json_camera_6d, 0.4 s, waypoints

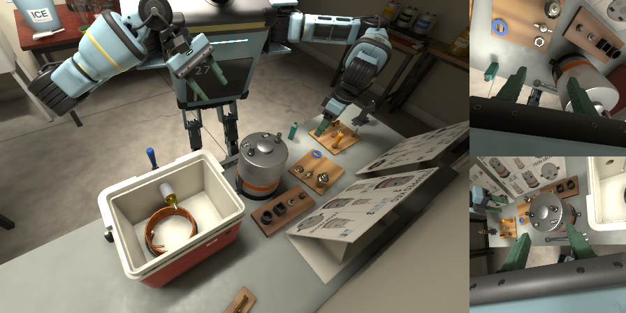R -57 -181 615, 56 66 49, -72 69 -11, 58. L 304 -97 799, -23 67 70, -61 46 -65, 66. Base. Camera 1542, 6 -65 -76
{"right": {"position": [-0.057, -0.181, 0.615], "rotation": [0.414, 0.292, -0.862, -0.717, 0.688, -0.111], "gripper": 0.058}, "left": {"position": [0.304, -0.097, 0.799], "rotation": [0.760, 0.576, -0.300, -0.606, 0.462, -0.648], "gripper": 0.066}, "base": [0.000, 0.000, 0.000]}

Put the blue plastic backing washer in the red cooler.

{"right": {"position": [-0.041, -0.158, 0.608], "rotation": [-0.002, 0.717, -0.697, -0.815, 0.403, 0.417], "gripper": 0.058}, "left": {"position": [0.351, -0.090, 0.906], "rotation": [0.628, 0.632, -0.454, -0.770, 0.418, -0.482], "gripper": 0.066}, "base": [0.000, 0.000, 0.000]}
